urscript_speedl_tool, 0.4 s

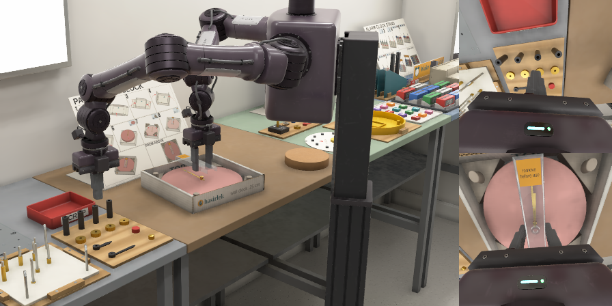R -76 724 1933, 0 100 0, 76 0 65, 39. L -338 699 1641, 0 100 0, 81 0 59, 0. Base. Camera 802, 0 33 94, 100 -1 0

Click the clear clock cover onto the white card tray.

speedl(in_tool([0.001, 0.001, 0.020, 0.00, 0.00, 0.00]), a=5) # right
rq_move(186) # right
speedl(in_tool([0.000, 0.000, 0.000, 0.00, 0.00, 0.00]), a=5) # left
rq_move(255) # left
set_base([0.000, 0.000, 0.000])
